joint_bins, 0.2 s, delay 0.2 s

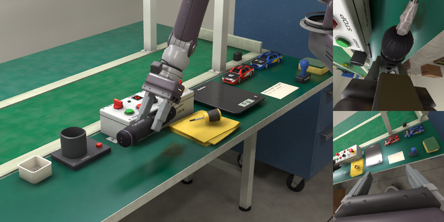R joints -18 0 56 106 -55 -30 -141, 401 23 1033, 39 56 -73, 66 -72 -20, 94. L joints 64 39 63 62 -87 33 -25, 126 605 843, -40 42 -82, -68 -73 -4, 42. Torso joints 798. Camera -1101 650 1459, 90 -7 -43, -7 -100 0

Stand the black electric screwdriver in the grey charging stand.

128 128 128 128 128 128 128 255 140 112 129 131 139 108 144 87 128
